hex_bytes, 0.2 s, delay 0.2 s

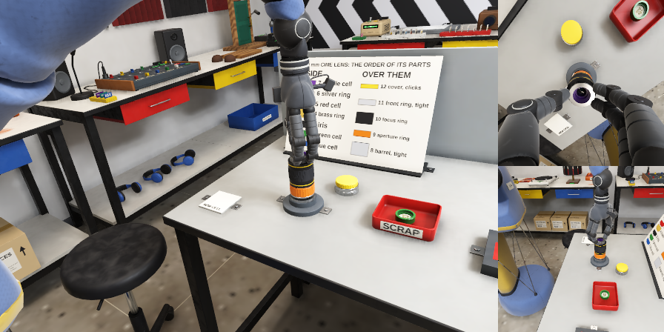R 78 322 733, 0 100 0, 14 0 -99, 37, tips 0 -31 176, 15 29 178, -15 29 178. Camera 468, -5 43 90, 99 12 0

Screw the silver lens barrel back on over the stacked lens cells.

8067FD7FD8057F9C97DA0800800800800800800800800800
